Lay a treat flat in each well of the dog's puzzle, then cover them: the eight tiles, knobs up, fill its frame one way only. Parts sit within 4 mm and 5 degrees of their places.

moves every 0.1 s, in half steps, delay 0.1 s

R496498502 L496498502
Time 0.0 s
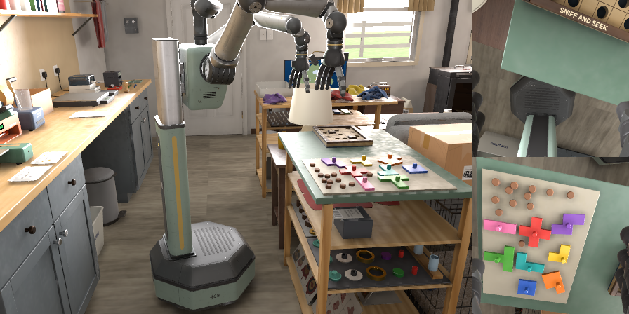C519 R586562615500600501471499596126t500425645i523574647m500574647r477574647e510482604 L578581739499600500529500404126t500576645i523426647m500426647r477426647e515496780

Li500498499r500498499
Li500490495r500490495
Li500486493r500486493
Li500480489r500480489
Li500484491r500484491
Li500487491r500487491
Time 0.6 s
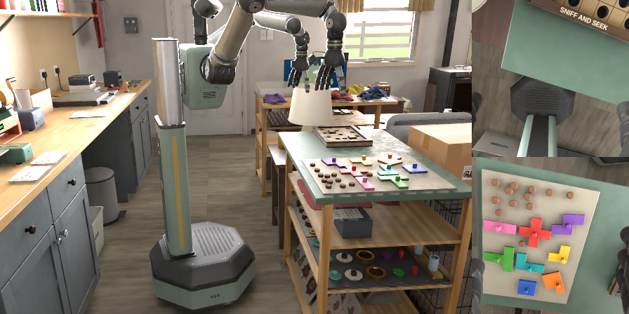C519 R586562615500600501471499596126t500425645i523574647m500574647r477574647e510482604 L577581739499600500529500404126t500576645i523410638m500426647r477410638e515496780

Li500491492r500491492
hold
hold
R498494502 L498496502
R498486502e506488502 L498486502i500499500r500499500e502490496
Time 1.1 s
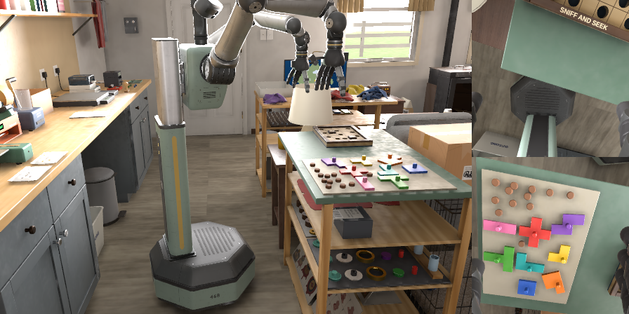C519 R586562615500600501471499596126t500425645i523574647m500574647r477574647e510482604 L578581739499600500529500404126t500576645i523398629m500426647r477398629e515496780

R498474502e506476500 L498474502e504478496
R496462500e506464500 L496464500e504466496
R496454500e504458504 L496456500e502460496
R496444502e504454508 L496446502e498456494
R496446502e504456508 L496448502e498458494
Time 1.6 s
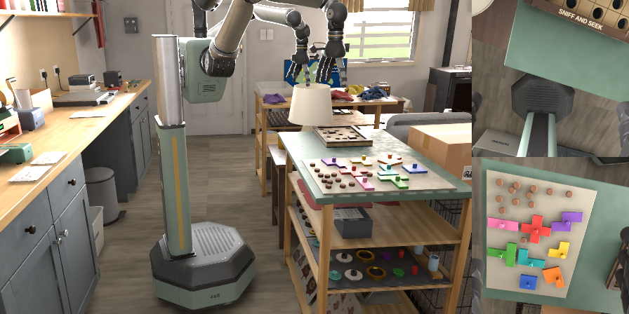C519 R586555615500600501471499596126t500425645i523574647m500574647r477574647e510475604 L578573739499600500529500404126t500576645i523397629m500426647r477397629e515489780

R498454502e506460504 L498454502e502460494
R498460502e506462502 L498458502e502462496
R498462502e506462500 L498462502e504464496
R496460502e506460500 L496460502e504462498
R496456502e506458502 L496456502e502460496
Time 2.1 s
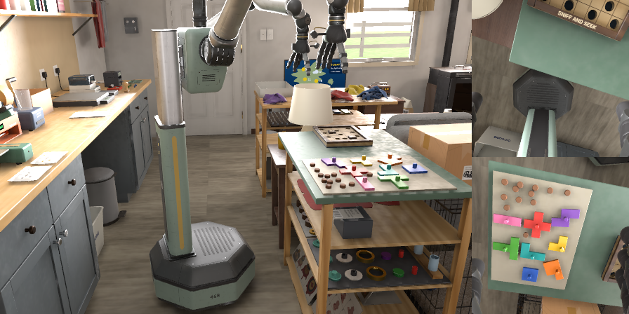C519 R586541615500600501471499596126t500425645i523574647m500574647r477574647e510463605 L578560739499600500529500404126t500576645i523398629m500426647r477398629e514477780

R496452502e504458504 L496454502e502458494
R496454502e506458504 L496456502e502460494
R496458502e506460502 L496458500e504462496
R498458502e506460502 L498458500e504462496
R498460502e506462502 L498460502e502462496
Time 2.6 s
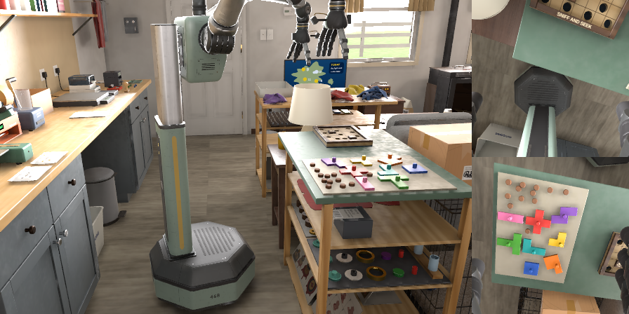C519 R586529615500600501471499596126t500425645i523574647m500574647r477574647e510451605 L578548739499600500529500404126t500576645i523398629m500426647r477398629e514465780

R496458502e506460502 L496460502e502462496
R496458502e506460502 L496458502e502462496
R496462502e506462500 L496462502e504464498
R496470502e508468496 L496472502e506468500
R496482502e508482496 L496484502e506484498
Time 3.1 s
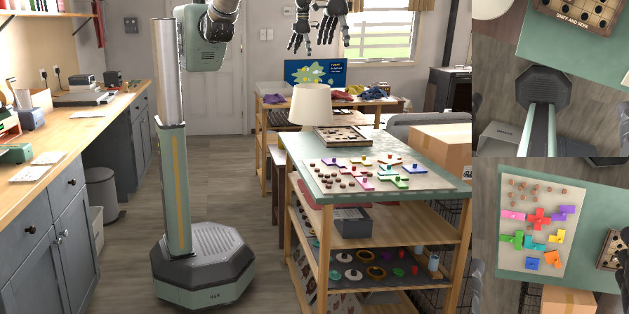C519 R586519615500600501471499596126t500425645i523574647m500574647r477574647e510440605 L578537739499600500529500404126t500576645i523398629m500426647r477398629e514454780

R498494502e506494502 L498494502e504498496
hold
hold
hold
hold
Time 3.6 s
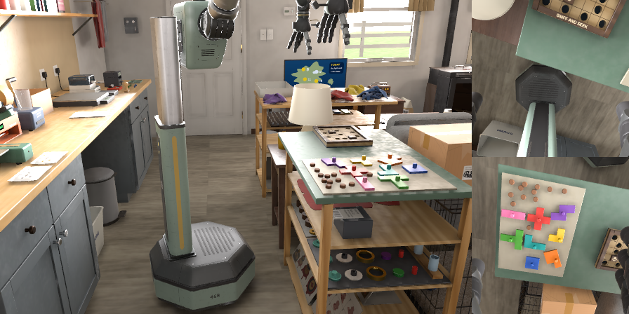C519 R586518615500600501471499596126t500425645i523574647m500574647r477574647e510438604 L578536739499600500529500404126t500576645i523398629m500426647r477398629e515452780

B500500498
B502499493
B504497484
B506495475
B508493467
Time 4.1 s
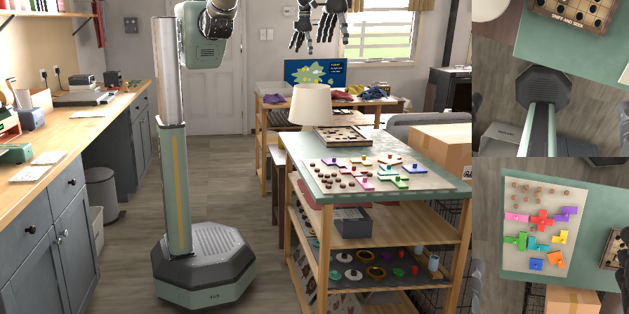C519 R584518611500600501474499597126t500425645i523574647m500574647r477574647e509438603 L580536734499600499526500404126t500576645i523398629m500426647r477398629e518451778

B510491459
B511489451
B512488445
B514487439
B515486434
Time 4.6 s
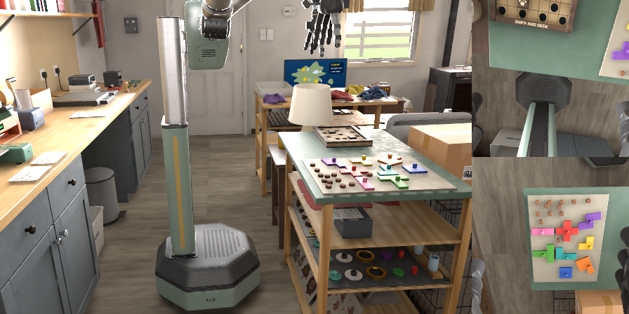C519 R574518586500600501490499599126t500425645i523574647m500574647r477574647e497438590 L589536709499600500511500401126t500576645i523398629m500426647r477398629e536452762

B516485429
B516484425
B517483422
B518482419
B518483421
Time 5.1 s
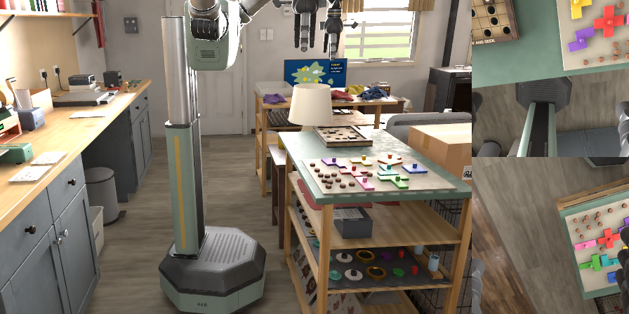C519 R543518546500600501521499598126t500425645i523574647m500574647r477574647e474438574 L595536658499600500480500402126t500576645i523398629m500426647r477398629e558451728

B518483419
B517483421
B517483422
B516484427
B516485430
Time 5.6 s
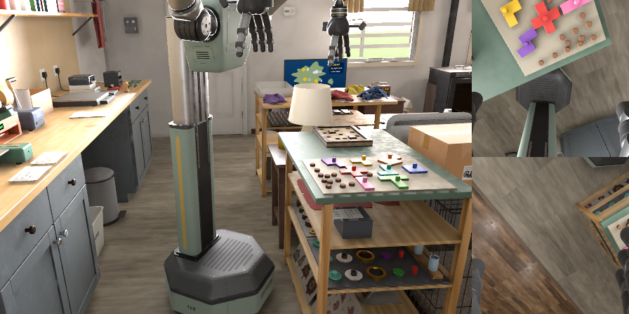C519 R502518517501600501549499587126t500425645i523574647m500574647r477574647e444438565 L586536609499600500451500413126t500576645i523398629m500426647r477398629e572451687

B515486434
B513488441
B512489448
B510490455
B509492462
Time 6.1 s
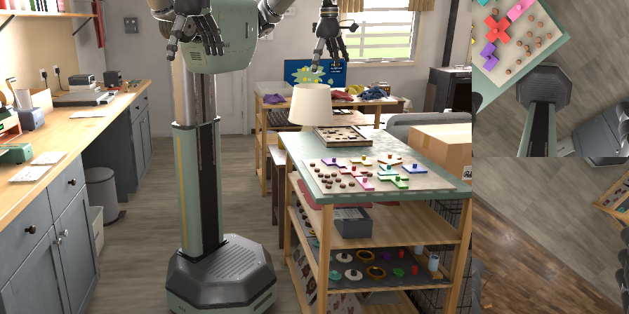C519 R469518505501600501566499575126t500425645i523574647m500574647r477574647e420438564 L570536576499600501434500425126t500576645i523398629m500426647r477398629e573451652

B507494471
B505496479
B502498488
hold
hold
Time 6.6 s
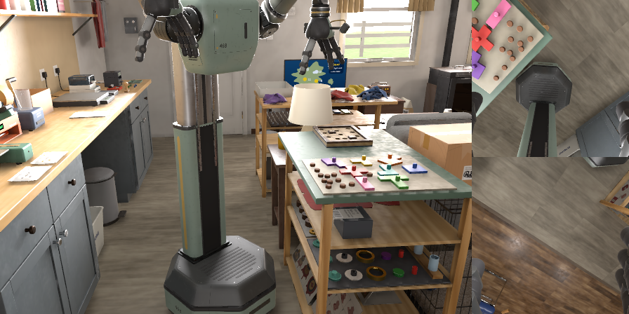C519 R452518501501600501574499568126t500425645i523574647m500574647r477574647e410438565 L560536562500600501427500432126t500576645i523398629m500426647r477398629e571451637

hold
hold
R498500500
hold
hold
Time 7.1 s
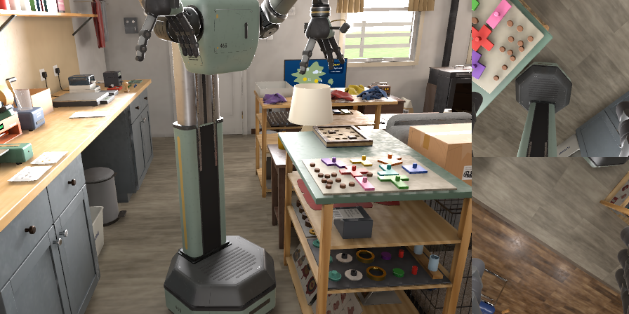C519 R453518502501600501574499568126t500425645i523574647m500574647r477574647e410438565 L560536562499600500427500432126t500576645i523398629m500426647r477398629e571451637

hold
L508508510500494500500t500499500m500501500
L519522515500486500500t500496500m500504500
L543548528498470500500t500493500m500508500
L564568539498454500500t500490500m500510500
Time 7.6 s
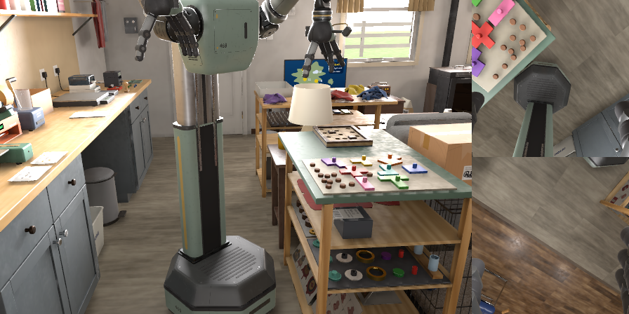C519 R452518502501600501574499568126t500425645i523574647m500574647r477574647e410438565 L562539564499600501430500428126t500574645i523398629m500427647r477398629e573453638

L572580546500448500500t500489500m500511500
L566582543500452498500t500491500m500510500
L543584530500468498500t500492500m500511500
L517582515498484500500t500494500m500511500
R496500502 L504582506t500494500m500511500
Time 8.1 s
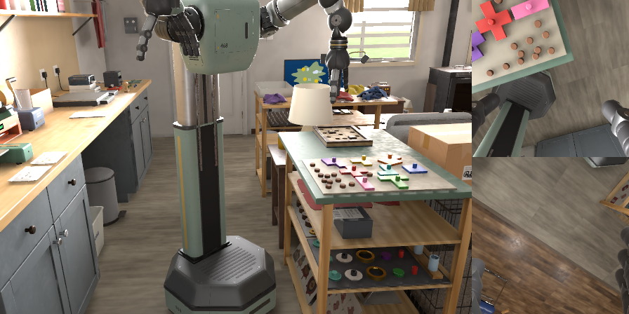C519 R453518502501600501574499568126t500425645i523574647m500574647r477574647e410438565 L579563573500600500465500406097t500560646i523398629m500445647r477398629e590466644

L500582502500498498500t500494499m500511497
L500584502t500493499
L502584504t500492499m500504498
L502580504t500491500m500502498
L500582504t500491496e497546480
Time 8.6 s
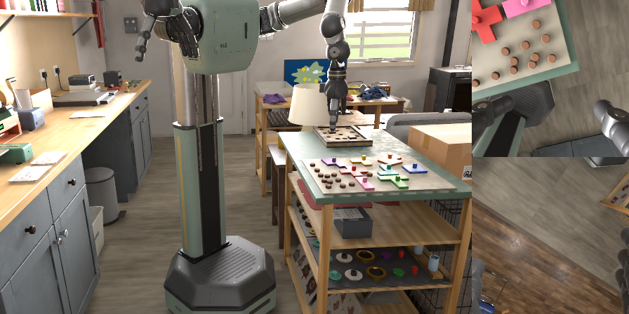C519 R453518502501600501574499568126t500425645i523574647m500574647r477574647e410438565 L579586574500600500467501406076t500551645i523398629m500457644r477398629e593480640

L500582504t500499500m500507498
L498580502t500492500i500502502m500518496r500502502
L500578502t500501502i500500499m500499500r500500499
L500576502t500497498
L500554504t500499496m500490501
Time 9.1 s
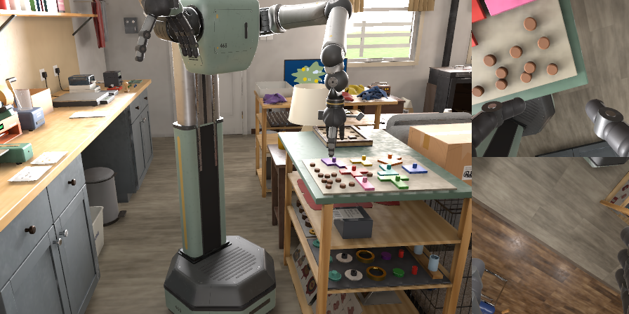C519 R453518502501600501574499568126t500425645i523574647m500574647r477574647e410438565 L579609574500600501467501406060t500544645i523399631m500466642r477399631e592494635

L502528504i500496496r500496496
L500510504i500496496r500496496
L498502504t500500499i500496496r500496496
hold
hold
hold
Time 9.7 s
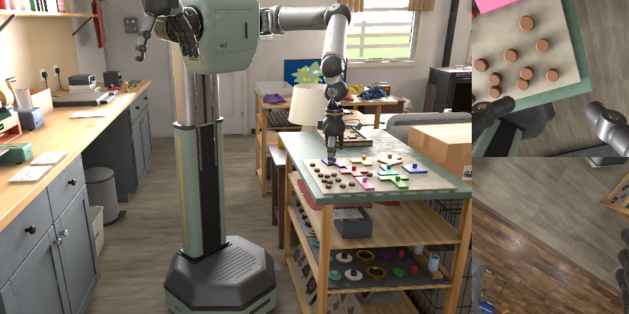C519 R453518502501600501574499568126t500425645i523574647m500574647r477574647e410438565 L579616574501600500467500406066t500543641i523402633m500459642r477402633e591499633

Li500496496r500496496
L500496504
hold
hold
Li500496496r500496496
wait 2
L502502504500498500500t500496495m500504495
L504506504500492500500t500493491m500507491
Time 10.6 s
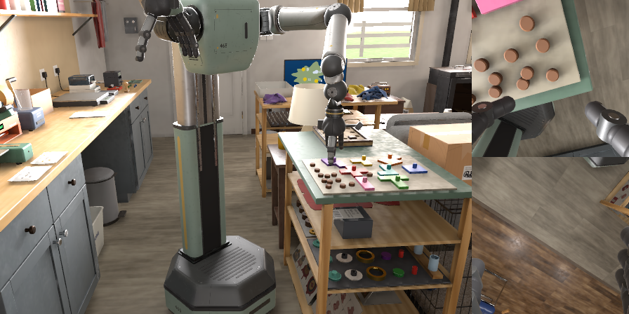C519 R453518502501600501574499568126t500425645i523574647m500574647r477574647e410438565 L579615574501600500467500406066t500543641i523402633m500459642r477402633e591499633

L508514502502476500500t500490489m500510489
L512524503504460500500t500490491m500510492
L516530503506446500500m500510496
L520530503506436500500m500510499
L522530503506432500500t500497500m500505500
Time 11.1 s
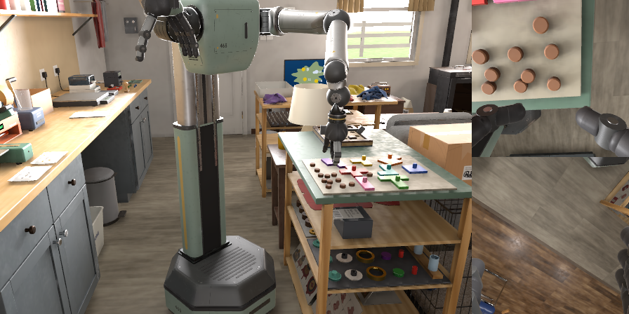C519 R453518502501600501574499568126t500425645i523574647m500574647r477574647e410438565 L581621574500600503495503400041t500530629i523402633m500472631r477402633e590506632

L522530505508430502500t500497501m500505500
L522530503508430502500t500496501m500504500
L520528503506434502500t500495501m500503500
L518528505504444504500t500498501m500501500
L516526505502454504500t500495499i500497497m500506497r500497497
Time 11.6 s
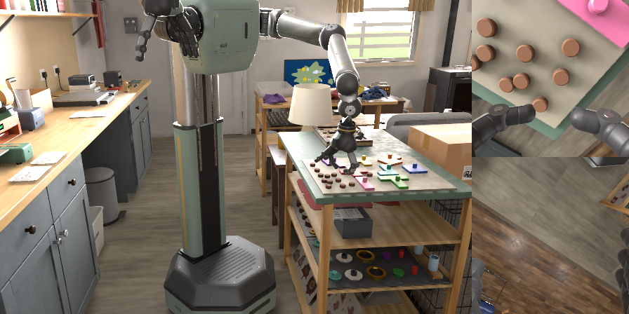C519 R453518502501600501574499568126t500425645i523574647m500574647r477574647e410438565 L587629574494599509557511419028t500526628i523402633m500480631r477402633e587518631

L510520504502470502500t500499500i500495496m500501500r500495496
L504508502500488500500t500497500
L500502502500496500500t500496499i500496497m500505499r500496497
Lt500498500i500496497m500498500r500496497
Li500498498r500498498
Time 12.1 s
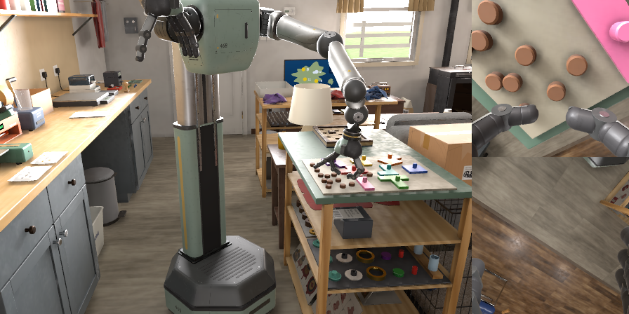C519 R453518502501600501574499568126t500425645i523574647m500574647r477574647e410438565 L590634574490599509575514435022t500522629i523399631m500482630r477399631e585524631

Lm500496501
L502500504
L502512504i500498498r500498498
L500526506
L500532506
